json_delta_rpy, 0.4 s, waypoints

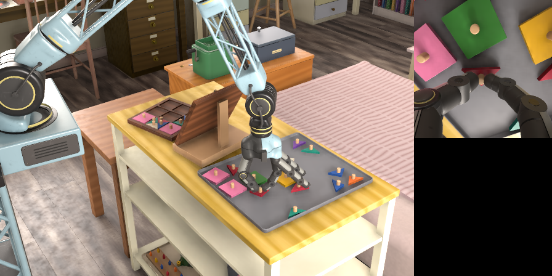R 638 -214 37, 1 -1 -100, 92 -39 1, 6, tips 0 -18 176, 30 126 156, 0 11 179, -30 126 156. Base. Camera -34 -1352 983, 35 79 -51, 90 -43 -4

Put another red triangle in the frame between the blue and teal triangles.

{"arm": {"position": {"x": 2.8, "y": 2.8, "z": 28.6}, "grip": 0.00, "thumb": {"thumb_x": 0.0, "thumb_y": 7.8, "thumb_z": -2.9}, "index": {"index_x": 0.0, "index_y": 1.9, "index_z": -1.9}, "middle": {"middle_x": 0.0, "middle_y": -11.6, "middle_z": -4.9}, "ring": {"ring_x": 0.0, "ring_y": 2.4, "ring_z": -2.7}}, "base": {"forward": -0.1, "left": 0.0, "turn_left": 0.0}}
